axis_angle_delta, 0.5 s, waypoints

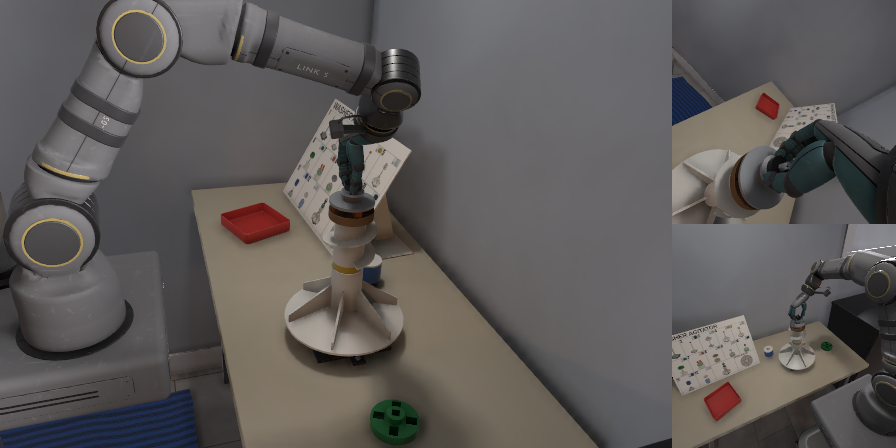R 483 76 306, 0 -1 -100, 0 100 -1, 20, tips 14 22 104, 17 54 105, 4 55 105. Base. Camera 193 -678 657, 30 83 -47, 95 -31 5

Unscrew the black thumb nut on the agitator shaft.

position: 0.2 -0.2 0.1; rotation: 0.01 0.01 1.00 55.8; gripper: 0.7; thumb: 0.0 -0.1 0.0; index: -0.1 0.0 0.0; middle: 0.1 0.0 0.0
base: 0.0 0.0 0.0
